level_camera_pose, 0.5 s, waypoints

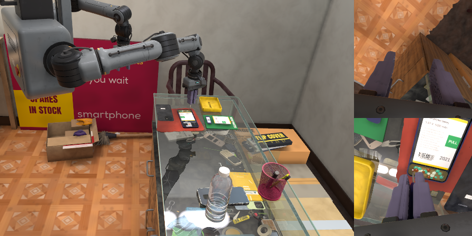R 135 699 1388, 0 100 -1, -82 0 -57, 9. L -235 662 1649, 0 100 0, 83 0 56, 50. Base. Camera 1723, 5 50 87, 100 -9 0
R534675597500600499418500443009 L441665662500600500583500556050 B500500500

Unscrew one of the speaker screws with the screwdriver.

R533675597500600500416500555000
